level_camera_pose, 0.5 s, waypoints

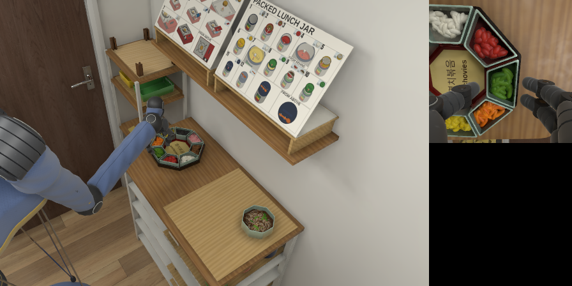R -224 1286 1317, 0 100 1, -86 1 -51, 66, tips 0 -45 177, 15 44 178, -15 44 178. Base. Camera 1369, 3 69 72, 100 -4 0
R444821579500600501414501449066t500500500i500500500m500500500 B500500500

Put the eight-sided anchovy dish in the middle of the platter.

R463813562510598517401510500150t500456500i500545500m500540501
